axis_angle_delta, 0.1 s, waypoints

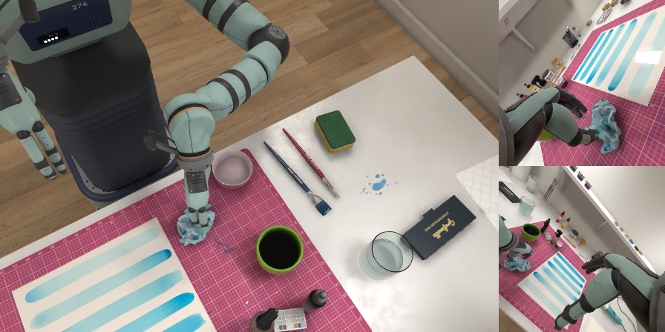R 528 -114 1091, 0 0 -100, 100 0 0, 81, tips 13 -10 103, 18 89 104, 3 90 105. L 619 54 819, -1 0 -100, -94 33 1, 34, tips 13 -16 104, 18 -62 105, 4 -63 105. Camera 899 -41 1579, -36 28 -89, 52 85 5

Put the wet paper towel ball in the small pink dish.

right position: 0.0 0.1 0.0
left position: 0.5 -1.0 -5.0; rotation: 0.00 -0.03 -1.00 13.7; gripper: 3.3; thumb: 0.0 0.0 0.0; index: 0.0 0.0 0.0; middle: 0.0 0.0 0.0
